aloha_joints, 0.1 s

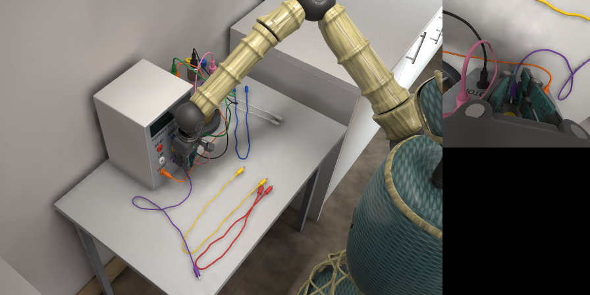R joints 131 22 42 105 -64 -56 79, 746 -71 81, 13 -4 -99, 31 95 0, 12. Torso joints 460. Base. Camera 357 805 1283, 19 -62 -76, -95 -31 2
[2.286, 0.377, 0.740, 1.829, -1.112, -0.972, 1.378, 0.11, 0.460, 0.000, 0.000, 0.000]

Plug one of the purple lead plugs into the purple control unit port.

[2.283, 0.376, 0.736, 1.820, -1.115, -0.969, 1.372, 0.00, 0.460, 0.000, 0.000, 0.000]
